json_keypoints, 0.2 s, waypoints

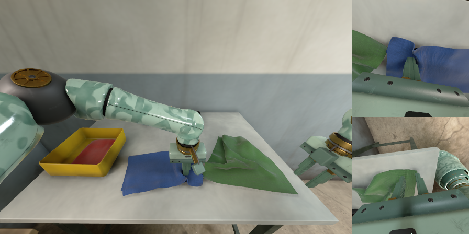R 431 -394 899, 1 18 -98, -99 -10 -3, 27. L 484 -37 854, 1 -1 -100, -1 100 -1, 0. Base. Head 0 32. Camera 224 0 1243, 85 0 -52, 0 -100 0
{"right": {"points": [430.0, -415.9, 1017.5, 454.5, -391.8, 900.1, 407.7, -396.5, 898.8]}, "left": {"points": [483.7, -36.0, 973.7, 484.3, -26.9, 853.6, 484.4, -46.9, 853.8]}, "base": [0.0, 0.0, 0.000], "head": [0.000, 0.551]}

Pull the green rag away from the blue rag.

{"right": {"points": [436.6, -381.5, 1023.6, 464.0, -362.1, 905.4, 412.1, -365.1, 904.4]}, "left": {"points": [484.7, -33.9, 957.3, 484.7, -23.1, 837.3, 484.8, -43.6, 837.2]}, "head": [-0.002, 0.551]}
